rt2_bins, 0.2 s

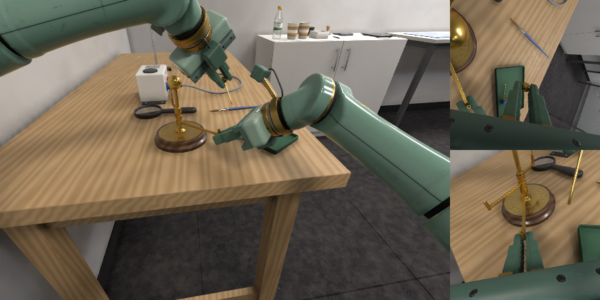R 675 231 41, 0 85 -52, 100 -1 -1, 6. L 739 257 147, 68 -8 -72, 63 -44 64, 12. Camera 308 39 279, 75 37 -55, 44 -90 0

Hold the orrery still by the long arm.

0 128 128 128 128 128 128 255 109 124 134 167 96 90 255
